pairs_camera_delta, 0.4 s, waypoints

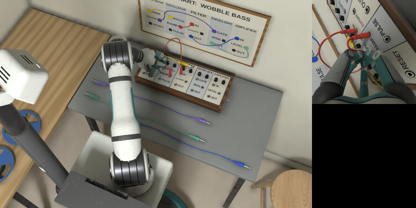R 30 -193 1758, 70 15 70, -63 -33 70, 9, tips 0 -13 147, 11 -3 147, 8 11 148, -7 9 146, -12 -4 147. Base. Camera 2347, -3 -48 -88

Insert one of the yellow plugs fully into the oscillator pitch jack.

position x=+2 y=-1 z=+0 rotation rx=+0.1 ry=-0.1 rz=+0.0 grip=+25 thumb thumb_x=+0 thumb_y=-17 thumb_z=-1 index index_x=+12 index_y=-4 index_z=+0 middle middle_x=+7 middle_y=+8 middle_z=-1 ring ring_x=-7 ring_y=+10 ring_z=+1 little little_x=-11 little_y=-4 little_z=+0 | base forward=+0 left=+0 turn_left=+0.0
